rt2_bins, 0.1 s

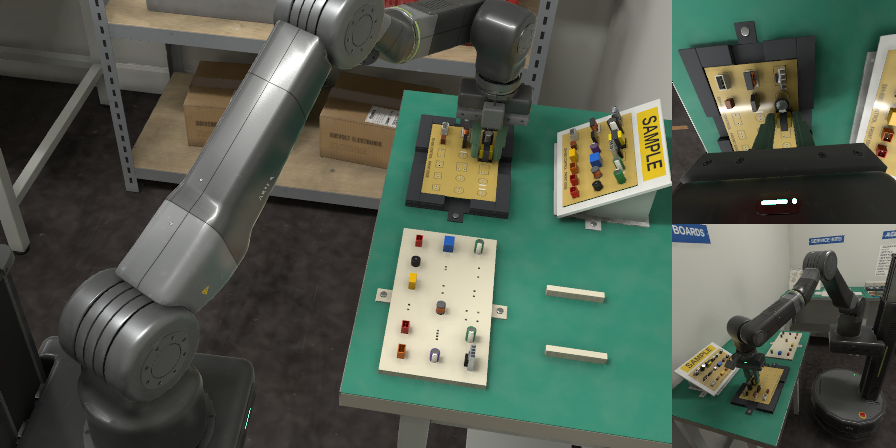R 468 558 22, 0 0 -100, 100 -4 0, 25. Base. Camera 374 -618 960, -9 72 -69, 99 14 1

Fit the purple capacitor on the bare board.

0 128 128 138 128 128 128 172 128 128 128
